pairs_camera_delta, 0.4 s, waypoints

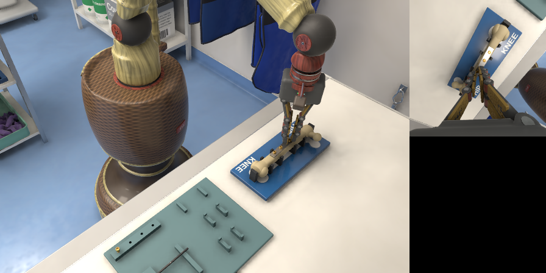R 217 -7 918, 0 70 71, -97 -17 17, 6. Base. Camera 730, 0 -70 -72

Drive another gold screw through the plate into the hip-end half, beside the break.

position x=+5 y=+3 z=-2 rotation rx=-0.2 ry=+38.9 rz=+40.1 grip=-6 | base forward=+0 left=+0 turn_left=+0.0
